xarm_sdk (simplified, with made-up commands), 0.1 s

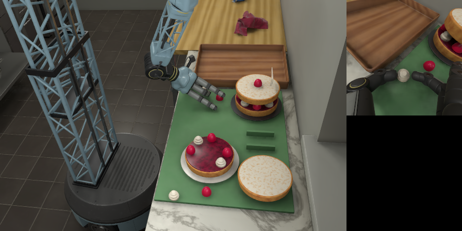R 531 34 29, 57 45 -69, 69 -71 11, 33, tips 0 -29 158, 30 120 161, 0 27 160, -30 121 160. Camera 791 -1129 955, -25 70 -67, 96 26 -8
arm.set_servo_cartesian([530.9, 33.8, 28.9, 171.2, -45.7, 50.5])
arm.set_gripper_position(182)
arm.move_thumb(0.0, -28.9, 158.2)
arm.move_index(30.3, 120.0, 161.1)
arm.move_middle(0.0, 27.0, 160.2)
arm.move_ring(-30.3, 121.2, 160.2)

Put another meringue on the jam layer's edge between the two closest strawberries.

arm.set_servo_cartesian([530.4, 34.2, 25.2, 171.1, -45.6, 50.5])
arm.set_gripper_position(142)
arm.move_thumb(0.0, -25.9, 158.3)
arm.move_index(30.3, 124.7, 156.6)
arm.move_middle(0.0, 22.0, 160.2)
arm.move_ring(-30.3, 124.3, 157.2)
